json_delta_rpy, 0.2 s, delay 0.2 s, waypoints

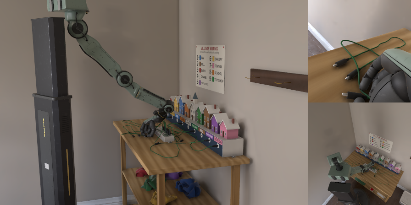R 448 -189 -3, -30 2 -95, 4 100 0, 6, tips 23 40 128, 24 77 129, 8 53 89, -13 49 79. Base. Camera -1096 -1793 613, 70 69 -17, 70 -71 -2

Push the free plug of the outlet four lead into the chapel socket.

{"arm": {"position": {"x": -0.6, "y": -0.3, "z": -2.4}, "rotation": {"roll": -0.1, "pitch": 0.1, "yaw": 0.0}, "grip": 0.00, "thumb": {"thumb_x": 1.7, "thumb_y": 16.6, "thumb_z": -6.7}, "index": {"index_x": 2.7, "index_y": -16.3, "index_z": -5.4}, "middle": {"middle_x": 0.0, "middle_y": 0.0, "middle_z": -7.0}, "ring": {"ring_x": 0.0, "ring_y": 0.1, "ring_z": -5.6}}, "base": {"forward": 0.3, "left": 0.0, "turn_left": 0.0}}
